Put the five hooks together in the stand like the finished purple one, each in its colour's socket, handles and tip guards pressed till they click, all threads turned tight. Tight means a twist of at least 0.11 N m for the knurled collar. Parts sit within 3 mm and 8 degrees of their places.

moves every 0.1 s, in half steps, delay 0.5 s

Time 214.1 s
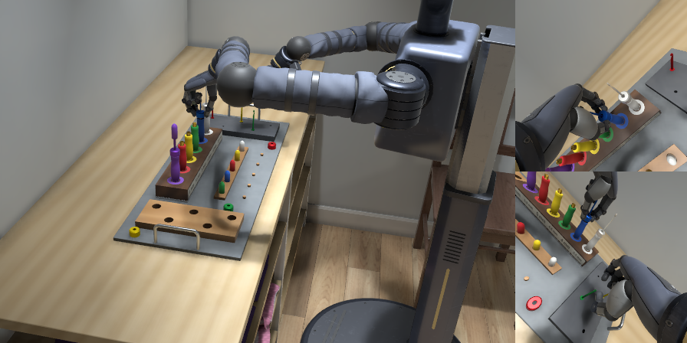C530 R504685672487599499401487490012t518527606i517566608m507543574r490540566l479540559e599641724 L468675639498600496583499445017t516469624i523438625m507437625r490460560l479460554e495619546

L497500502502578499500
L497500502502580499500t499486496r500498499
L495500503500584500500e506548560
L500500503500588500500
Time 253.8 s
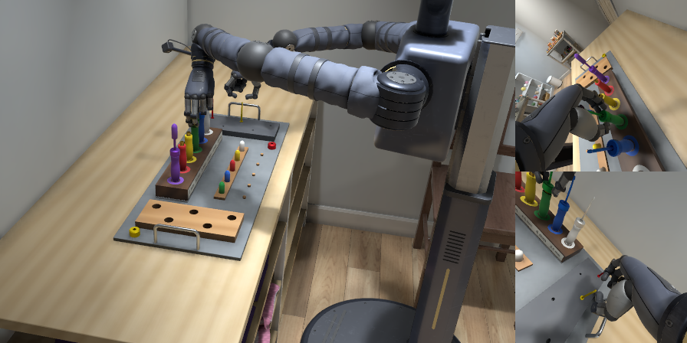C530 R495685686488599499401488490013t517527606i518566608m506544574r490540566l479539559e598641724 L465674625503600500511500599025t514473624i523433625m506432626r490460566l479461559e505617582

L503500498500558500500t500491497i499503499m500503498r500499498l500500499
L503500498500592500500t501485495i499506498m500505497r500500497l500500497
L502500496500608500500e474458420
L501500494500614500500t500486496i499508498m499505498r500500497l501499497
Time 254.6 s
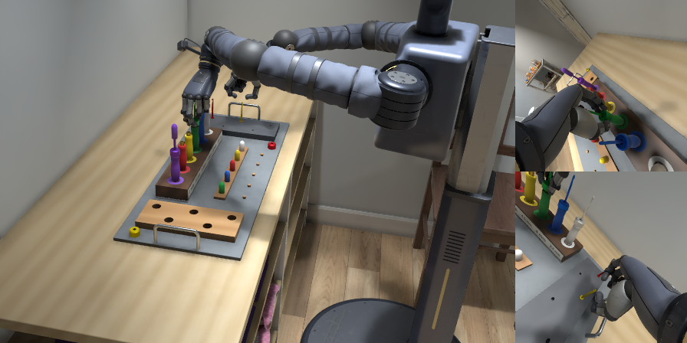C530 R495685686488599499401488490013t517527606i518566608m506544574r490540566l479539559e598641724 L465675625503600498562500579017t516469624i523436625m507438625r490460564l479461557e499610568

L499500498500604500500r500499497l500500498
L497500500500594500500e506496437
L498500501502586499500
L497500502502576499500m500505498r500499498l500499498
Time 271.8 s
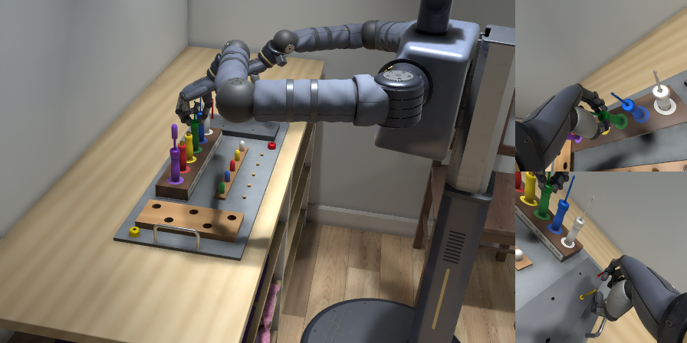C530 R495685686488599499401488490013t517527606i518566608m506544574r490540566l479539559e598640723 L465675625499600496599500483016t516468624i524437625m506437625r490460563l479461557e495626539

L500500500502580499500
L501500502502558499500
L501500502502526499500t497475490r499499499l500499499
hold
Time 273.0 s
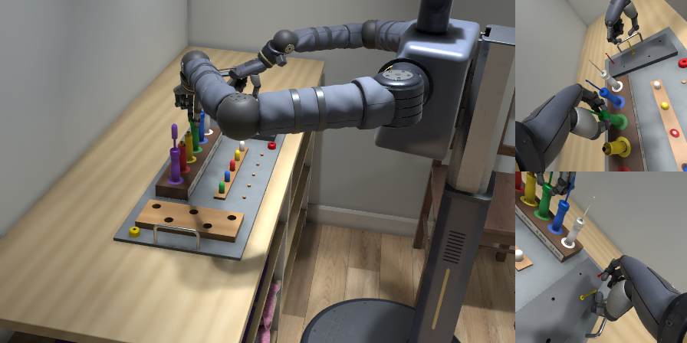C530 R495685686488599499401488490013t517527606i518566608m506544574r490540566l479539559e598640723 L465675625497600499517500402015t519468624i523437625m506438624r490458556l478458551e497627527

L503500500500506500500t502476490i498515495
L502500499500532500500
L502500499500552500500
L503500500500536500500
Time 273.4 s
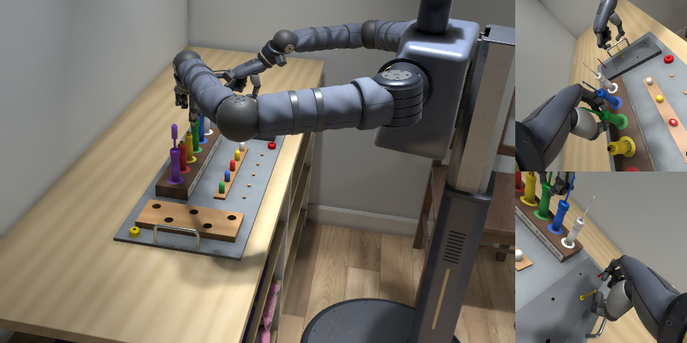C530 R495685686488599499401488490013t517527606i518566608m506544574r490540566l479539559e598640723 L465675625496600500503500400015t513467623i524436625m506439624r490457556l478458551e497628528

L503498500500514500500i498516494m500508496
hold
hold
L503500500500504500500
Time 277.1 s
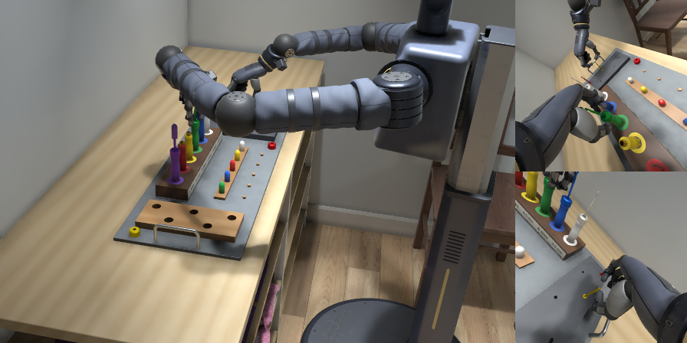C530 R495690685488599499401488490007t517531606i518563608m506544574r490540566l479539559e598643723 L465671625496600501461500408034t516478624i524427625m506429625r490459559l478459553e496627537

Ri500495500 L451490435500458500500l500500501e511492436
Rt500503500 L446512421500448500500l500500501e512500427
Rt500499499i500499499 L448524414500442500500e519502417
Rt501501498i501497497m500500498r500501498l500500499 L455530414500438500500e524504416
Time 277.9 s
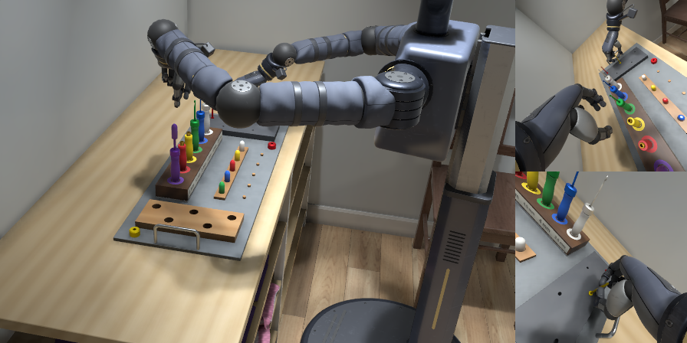C530 R495695685488599499401488490000t517536607i519553609m506544574r490540566l479539559e598645722 L454656609496600500496500400039t515480624i524426625m506426625r490459565l479461559e498620520

R493420473i500497499m500500497l500501498 L480542411498426501500
R486424446t501503499m500500497r499501498 L484542408500426500500
R483436421 L485544407500428500500
R482446407 L488546408500430500500
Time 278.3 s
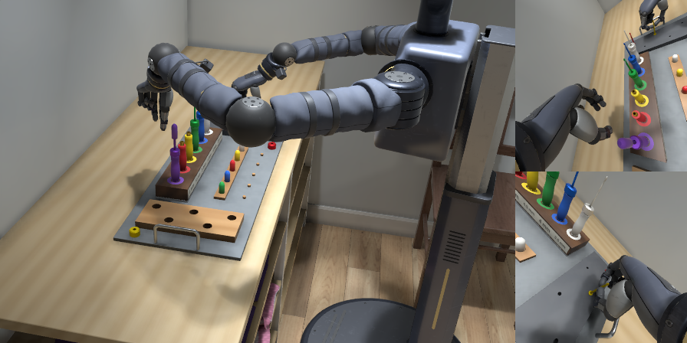C530 R496694685488599499401488490000t518536606i520552607m506544571r491540563l479539557e598643723 L445664589496600498546500411039t515480624i524426625m506426625r490459566l479461559e505621503

R480454401 L491546408498432501500e518504477
R480460401 L491544408497436500500
R475464400 L492544410500442500500
R469468399 L495548415500448500500
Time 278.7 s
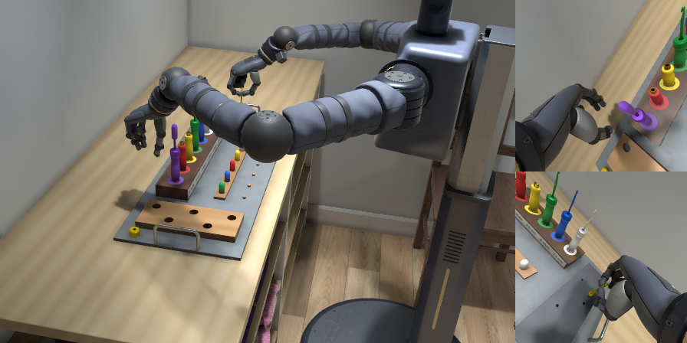C530 R494677678487599499401487490000t517536606i519552608m506544567r490541560l478540554e591639721 L441673569498600496586500449039t515480624i524426625m506426625r490459566l479461559e512622493

R462472399 L497546434497462500500
R457476403 L497540458499474498500
R448480407 L499524481500486500500
R443486410500500500500
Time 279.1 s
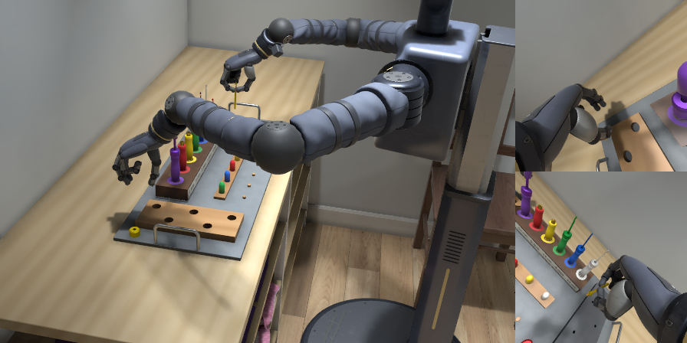C530 R489667656488599499401488490000t518536606i519552608m506544567r490541560l478540554e574637713 L439683549500600495600500497039t515480624i524426625m506426625r490459566l479461559e516624488

R437490412
R432494419
R439504436
R454510457 L500500500
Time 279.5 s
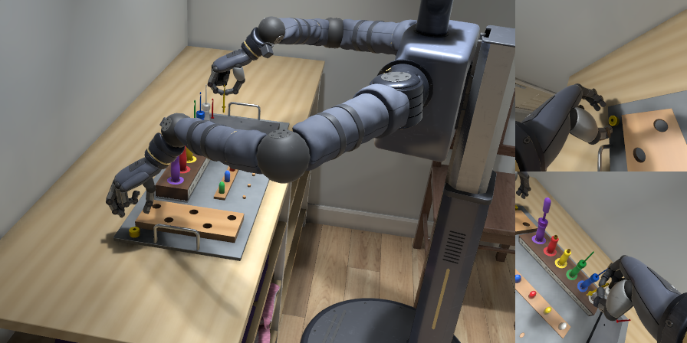C530 R480661634488599499401488490000t518536606i519552608m506544567r490541560l478540554e557633697 L438693536502600495597499523039t515480624i524426625m506426625r490459566l479461559e517627487

R476508480
hold
R500500503
hold
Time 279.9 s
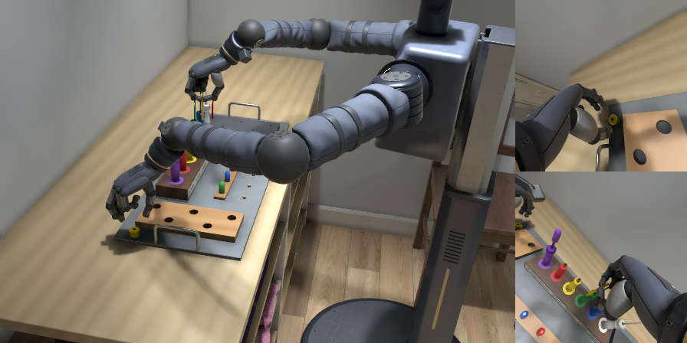C530 R466660615489599499401489490000t518536606i519552608m506544567r490541560l478540554e545630679 L438693536501600495597500524039t515480624i524426625m506426625r490459566l479461559e517627487

R500502500
R500510500498500501500
R501518502497500500500e504520502
R502520503
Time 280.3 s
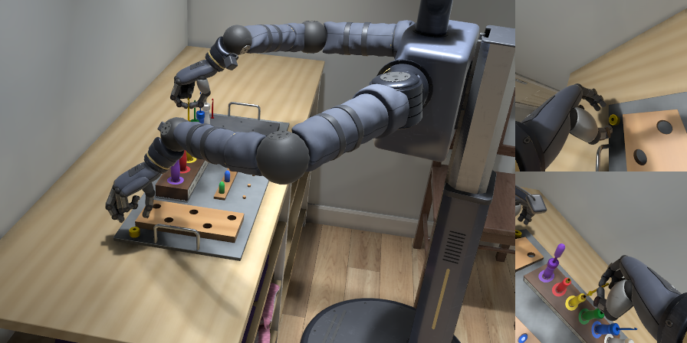C530 R462661611488599499401488490000t518536606i519552608m506544567r490541560l478540554e544629675 L438693536501600495597500523039t515480624i524426625m506426625r490459566l479461559e517627487

R501516502
R500516500
R500516500
R498518501
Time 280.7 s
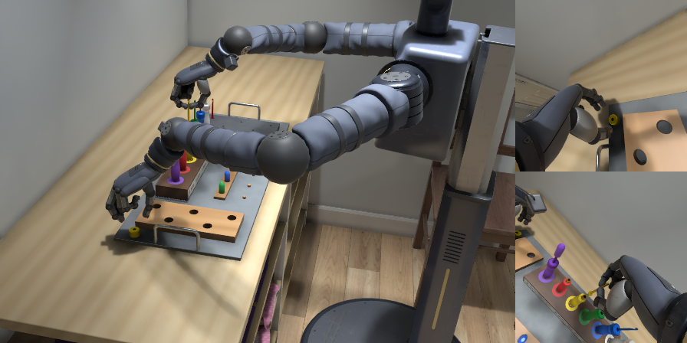C530 R462663611488599498401488490000t518536606i519552608m506544567r490541560l478540554e544632675 L438693536501600495597500524039t515480624i524426625m506426625r490459566l479461559e517627487

R500518503
R501512502
hold
R500502500
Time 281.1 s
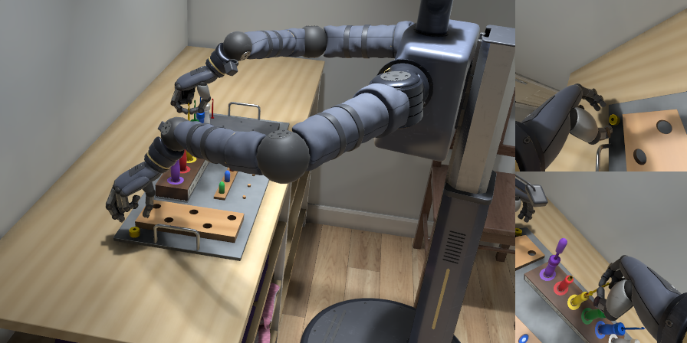C530 R462666611488599498401488490000t518536606i519552608m506544567r490541560l478540554e545634675 L438693536501600495597500524039t515480624i524426625m506426625r490459566l479461559e517626487

hold
hold
R500498500
R500492500
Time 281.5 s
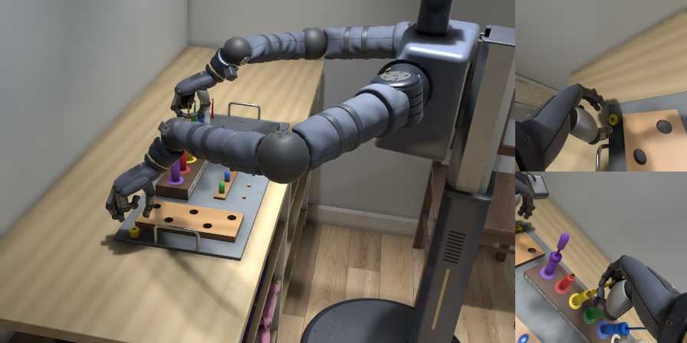C530 R462669611488599498401488490000t518536606i519552608m506544567r490541560l478540554e545635675 L438693536501600495597500524039t515480624i524426625m506426625r490459566l479461559e517626487

R500490497505500504500
R499492496508500504500
R499496496505500504500
hold
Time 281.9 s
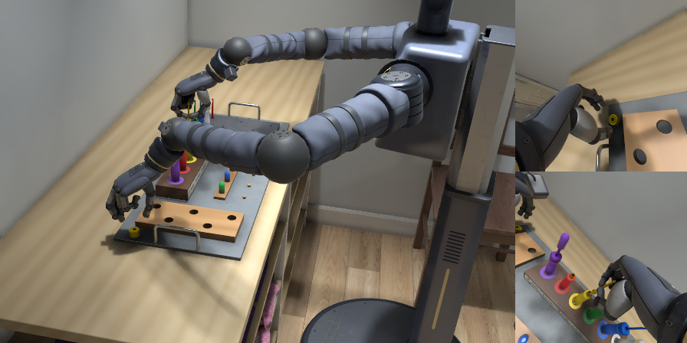C530 R462669611488599498401488490000t518536606i519552608m506544567r490541560l478540554e545635675 L438693536501600495597500523039t515480624i524426625m506426625r490459566l479461559e517626487

hold
hold
R502500499497500500500
R502502499496500498500
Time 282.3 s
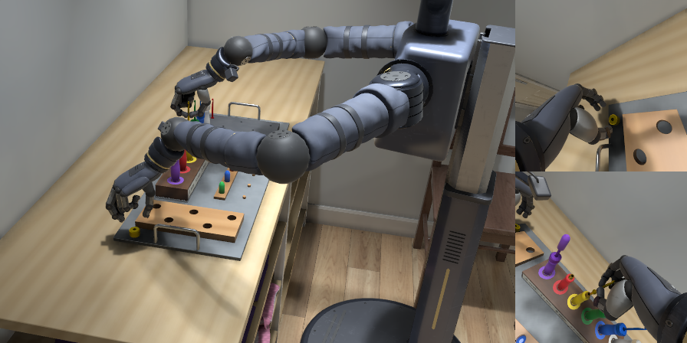C530 R461667611486599501401486490000t518536606i519552608m506544567r490541560l478540554e544633674 L438693536501600495597500523039t515480624i524426625m506426625r490459566l479461559e517626487

R500504500496500498500
R500508500
R501510502
R501510502
hold
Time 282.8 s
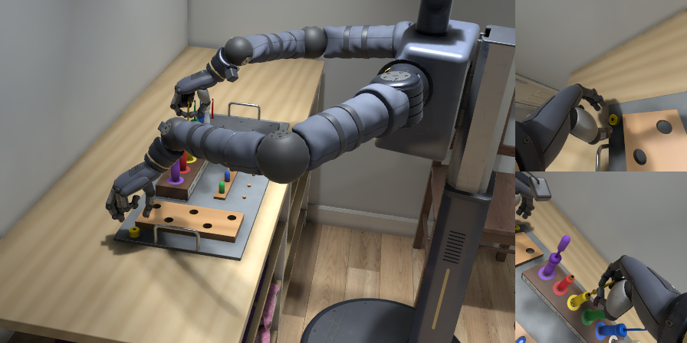C530 R461668610487599500401487490000t518536606i519552608m506544567r490541560l478540554e544634674 L438693536501600495597500523039t515480624i524426625m506426625r490459566l479461559e517626487

hold
hold
R500506500
R500512500
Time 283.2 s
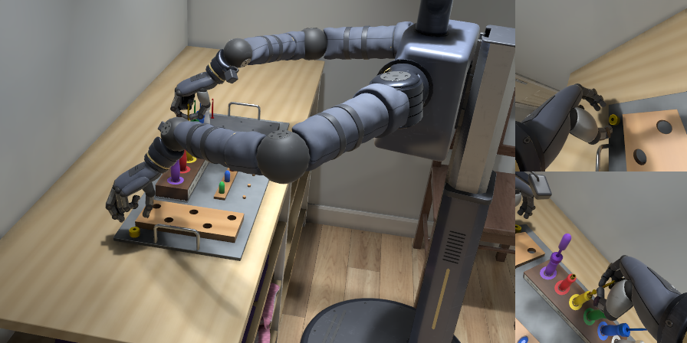C530 R461670610487599499401487490000t518536606i519552608m506544567r490541560l478540554e545635675 L438693536501600495597500524039t515480624i524426625m506426625r490459566l479461559e517626487

R500516500
R500514500
hold
hold
hold
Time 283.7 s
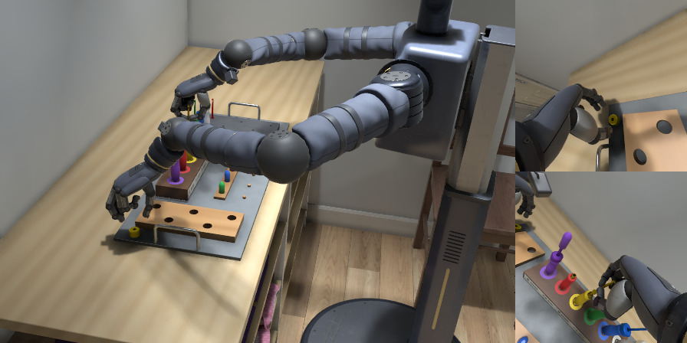C530 R461671610487599499401487490000t518536606i519552608m506544567r490541560l478540554e545635675 L438693536501600495597500524039t515480624i524426625m506426625r490459566l479461559e517626487

R501500502500502500500t500501500i500498499 L502522499t500495500i500505500m500504500
R501500502500504500500t500499500i500499500 L503544500
R498500501500502500500t500498500i500502500 L501546502i500505500m500505500
R498498501500498500500t500497500i500503500 L500536500t500496500i500505500m500505500
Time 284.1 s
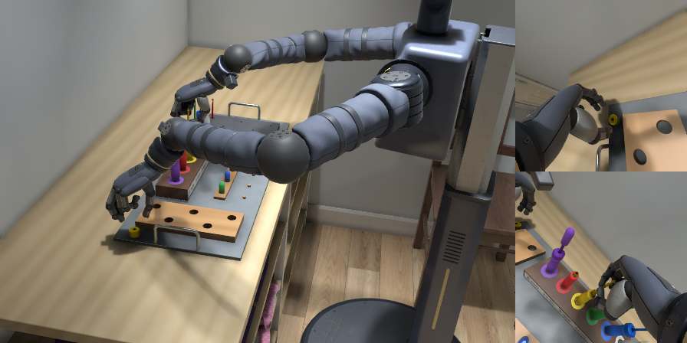C530 R461673610487599499401487490000t518536606i519552608m506544567r490541560l478540554e545636675 L438693536501600495597500524039t515480624i524426625m506426625r490459566l479461559e517626487

R500494503500500500500t500496501i499505500 L500524500t500496500i500505500m500504500
R502488503t500493500i499511500m500500502r500500502l500500501 L500512500t500496500i500505500m500505500
R501472502500502500500t499492500i498512500m500500505r500499503l500499502 L500502500t500496500i500505500m500505500
R501456502t500496500m500500505l501499504 Lt500496500i500505500m500505500
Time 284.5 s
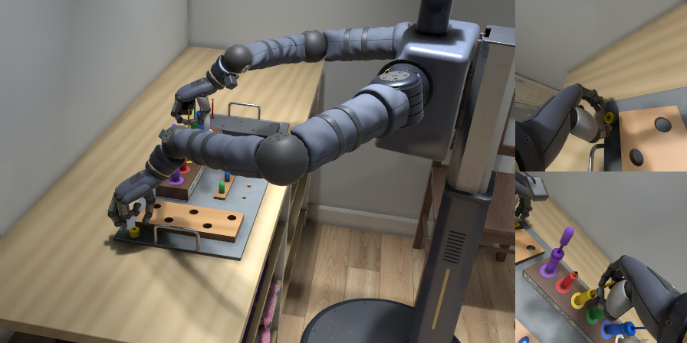C530 R461673610487599499401487492000t518535606i519552608m506544567r490541560l478540554e545636674 L439700536502600495597500523031t515476624i524430625m506430625r490459566l479461559e517629488

R502448499m500500505r500499503l501499503 Lt500501500i500505500m500502500
R502450503t500501500m500500502r500500502e497482500 Lt500498499i499501499
R507454527m500500502r500500502l500500502 Lt500492498i499502499m500502499r500500499l500500499
R512460555 L500496500t501489498m500503499r500500497l501500497
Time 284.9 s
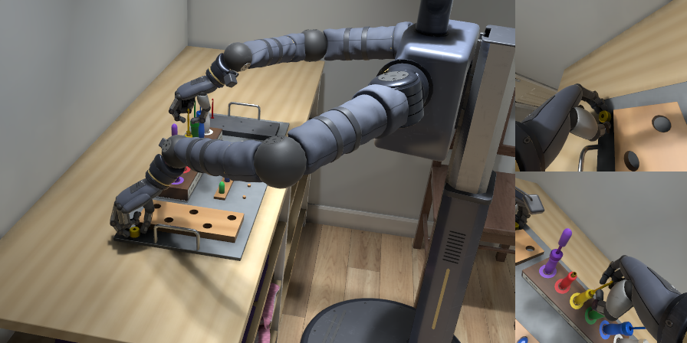C530 R461670611487599499401487492010t518528606i518563608m506544569r490540561l478540555e545635675 L439704536501600495597500523020t515472624i524436625m506436625r490459566l479461559e516630489

R517474579r500500502 L501468502t500494499m500502499
R522488592 L505438506500498500500m500503499r500500497l501500497
R524498596499502498500 L517430524500488500500t501494498i499504499m500504498r500500497l500500498
R523506597 L533432543500478500500t501493498l500500498e487480512
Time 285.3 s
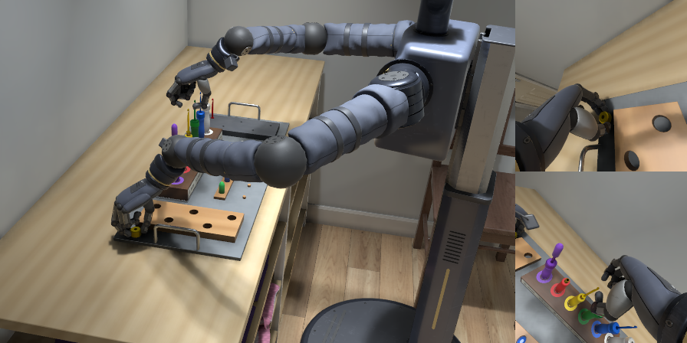C530 R462659613487599499401487492013t518527606i517567608m506543573r490540564l479539559e545630676 L439704536501600495597500524019t515472624i524438625m506437625r490459565l479461559e516630489

R520516596 L543436560499468498500t501492498r500500497l500499498e472480530
R517522596 L547440569499462498500t500491498i499505499m499504499l501499498e464488543
R518528593 L551442574499456498500t500490497m499505498r500499497l500499498e456490559
R516534592 L551444574499452498500t501489497i499505498l500499498e453484568
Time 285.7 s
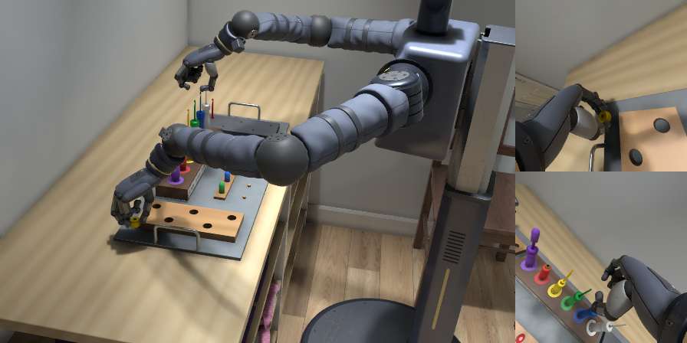C530 R466655632487599499401487493013t518527606i517567608m506543574r490540566l478539560e552629691 L440693538501600495596500527018t515471624i524438625m507437625r490459562l479461555e517627488

R514540588 L549444575499452498500t501489497i499506498m500506498e453484578
R509544587e525512521 L548444577499450498500r499499498l500499499e454468587
R505550585e540522525 L544444579499448498500e461446597
R505556583500502500500 L538444581500446500500e469420604
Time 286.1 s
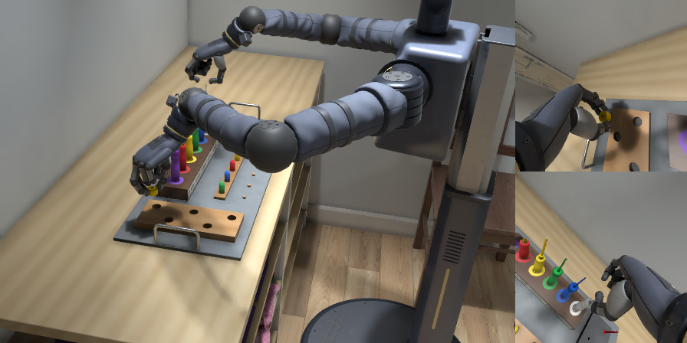C530 R470660653487599499401487493013t518527606i517567608m506543574r490540566l478539560e563632704 L450680552503600496585500553017t515470624i523438626m506438625r490459559l479460553e510624496

R501560580 L534442582500448500500e482404609
R496558574500500500500 L526438585499448498500e496402614
R496552557 L516444587499450498500e505418620
R495542538 L504452591500454500500e513438624
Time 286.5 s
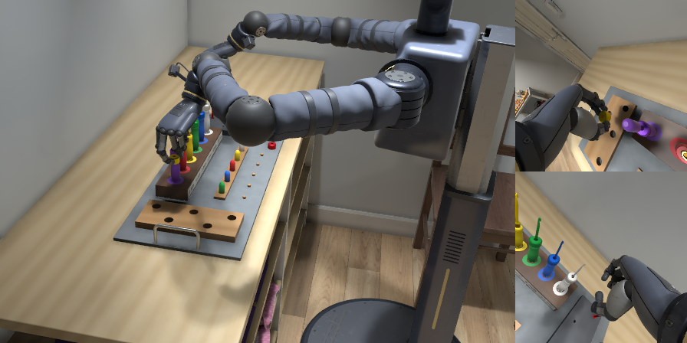C530 R472670672488599499401488493013t518527606i517567608m506543574r490540566l478539560e573637712 L461667568504600497560500580017t515470624i523438625m506438625r490458556l478459551e500616514

R497522520 L489464594500460500500e520460631
L480476593502464499500e528478635
L480490578502472499500e529496619
L485500558501482502500e524510589
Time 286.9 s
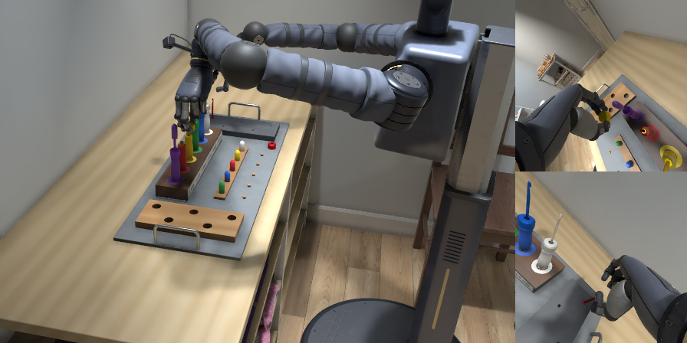C530 R472682688488599499401488494013t518527606i517567608m506543574r490540566l478539560e578641714 L466655587505600498524500597017t515470624i523438625m506438625r490458556l478459551e499597539

L492504530501490502500e515510548
hold
hold
hold
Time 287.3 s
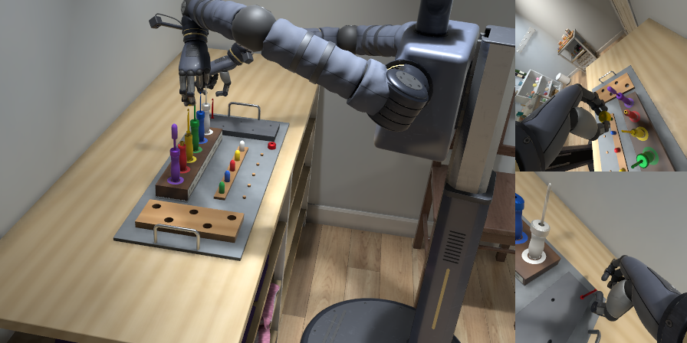C530 R472685691488599499401488494013t518527606i517567608m506543574r490540566l478539560e579642714 L463649607506600500497500600017t515470624i523438625m506438625r490458556l478459551e504591567

R500500500
hold
L500508500
L499524498504500499500
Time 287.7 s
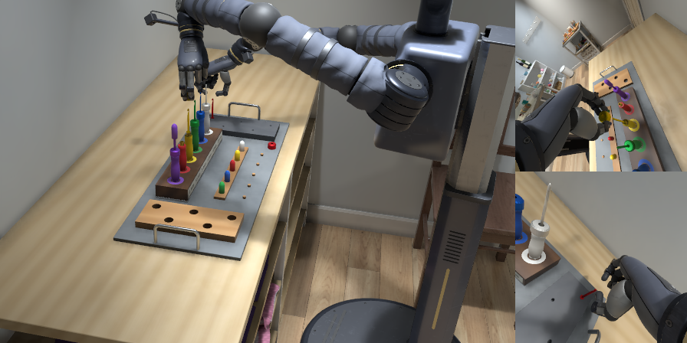C530 R472685690488599499401488494013t518527606i517567608m506543574r490540566l478539560e579642714 L462650611505600500493500600017t515470624i523438625m506438625r490458556l478459551e506593574

L498534497
L498530497502500499500
L500528500
L503530500
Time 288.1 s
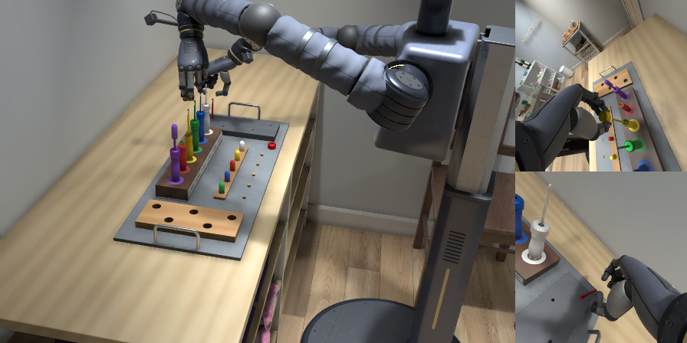C530 R472685691488599499401488494013t518527606i517567608m506543574r490540566l478539560e579642714 L462650611505600501493500600017t515470624i523438625m506438625r490458556l478459551e506593573

L503536500
L500544500
L499546498
L500540500
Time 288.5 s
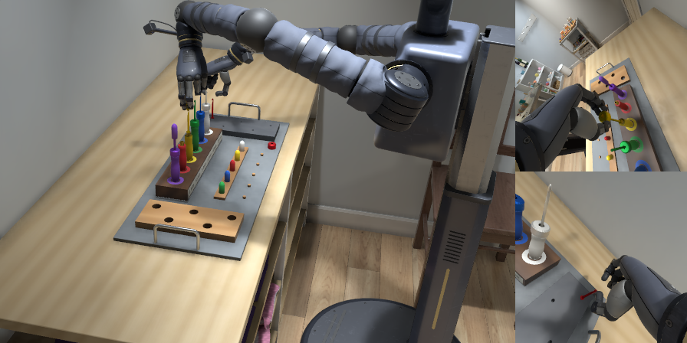C530 R472685690488599499401488494013t518527606i517567608m506543574r490540566l478539560e579642714 L462657610506600502493498600017t515470624i523438625m506438625r490458556l478459551e504596572

L500532500
L500524500e500508507
L500518500t500489497i500506498r500499500
L500512500
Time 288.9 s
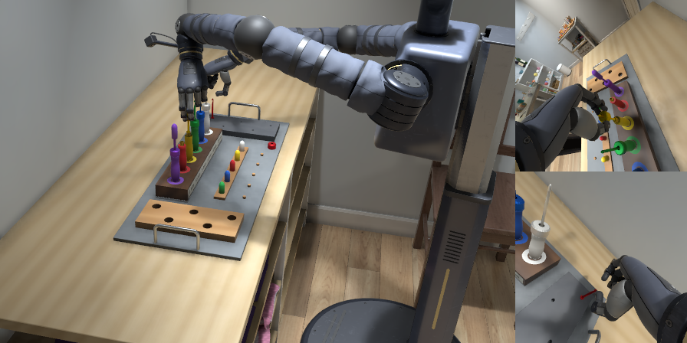C530 R472685690488599499401488494013t518527606i517567608m506543574r490540566l478539560e579643714 L462667610506600502493498600017t515470624i523438625m506438625r490458556l478459551e503601572

L500510500500508500500
L501504502500524500500
L503500500500550500500
L503498500500580500500e492470454
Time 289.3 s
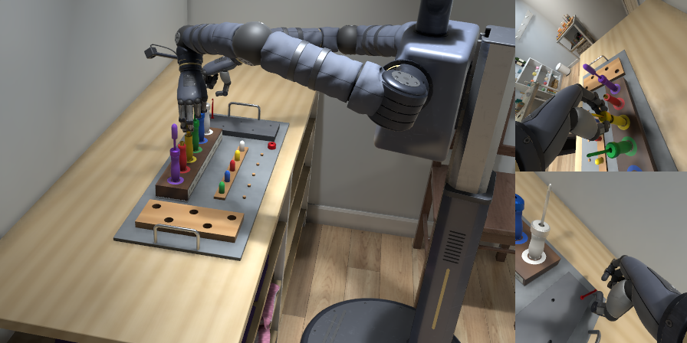C530 R472685691488599499401488494013t518527606i517567608m506543574r490540566l478539560e579643714 L462672611506600502493498600017t515470624i524438625m506438625r490458556l478459551e503603573

L503500498500598500500e484480433
L502500499500604500500
L502498499502604499500
L502498499502604499500
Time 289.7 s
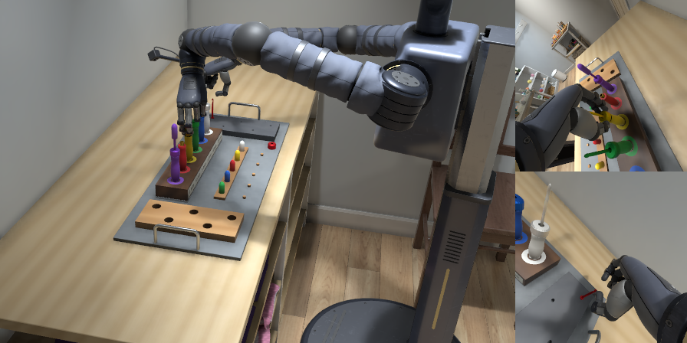C530 R472685691488599499401488494013t518527606i517567608m506543574r490540566l478539560e579643714 L462674611507600500521498598016t515470624i524439625m506438625r490457556l478459551e502601571

L502500499501606502500e499480412
L500500497501606502500
L500500497502604499500e504498406
L500500497500604497500
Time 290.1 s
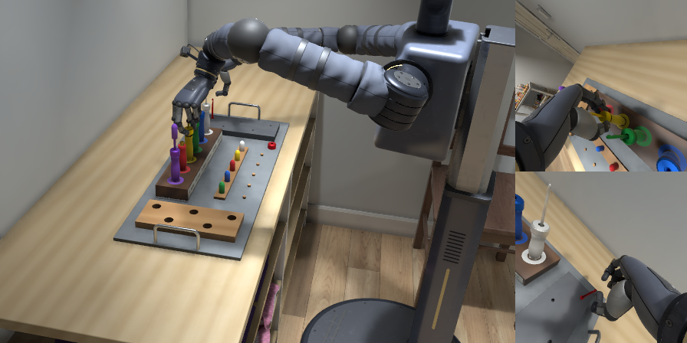C530 R472685691488599499401488494013t518527606i517567608m506543574r490540566l478539560e579642714 L462674611506600496579498562016t515470624i524439625m506438625r490457556l478459551e500596556

L500500497500598500500
L500500497503584500500e508512440
L499500496502574499500
L498500497499568498500
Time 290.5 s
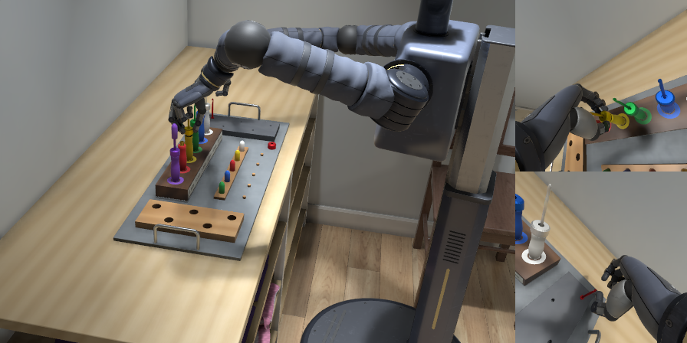C530 R472685691488599499401488494013t518527606i517567608m506543574r490540566l478539560e579643714 L462674611501600494599498486016t515470624i525439625m506438625r490457556l478459551e500594536

L499500498502566499500
L499500498502564499500e495552472
L499500498502552499500e492562479
L499500498502528499500
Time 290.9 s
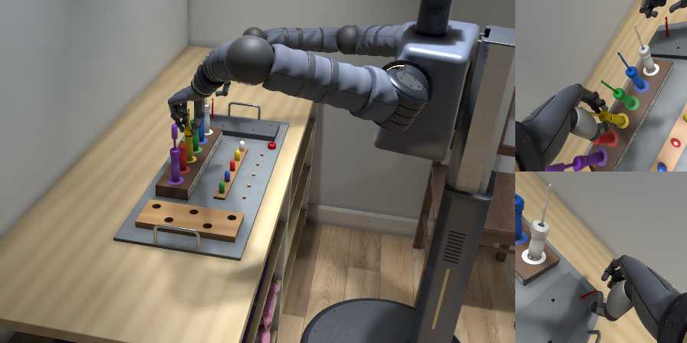C530 R472685691488599499401488494013t518527606i517567608m506543574r490540566l478539560e579643714 L462674610496600494564498423016t515470624i525438625m506438625r490457556l478459551e501596523

hold
hold
hold
hold
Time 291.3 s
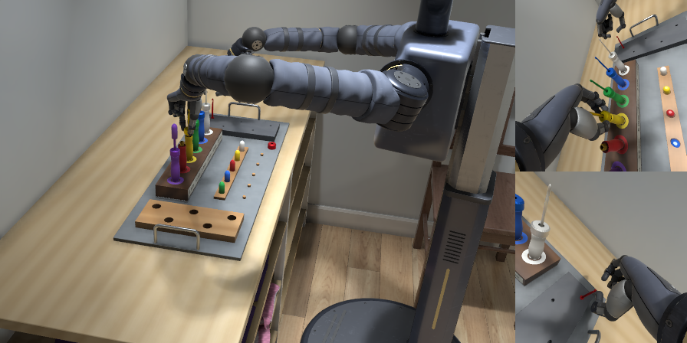C530 R472685690488599499401488494013t518527606i517567608m506543574r490540566l478539560e579642714 L462674610495600497529498404016t515470624i525438625m506438625r490457556l478459551e500606518

L502500499502486499500t500491498m500505498
L503500500503468498500t500496499i499502499m500502499
L503500500503452498500t500501500i500499500m500499500e502484503
L503500500500442497500t501502500i500498500m500498500e499498506
L501500502499436498500t501503500i500497500m500497500
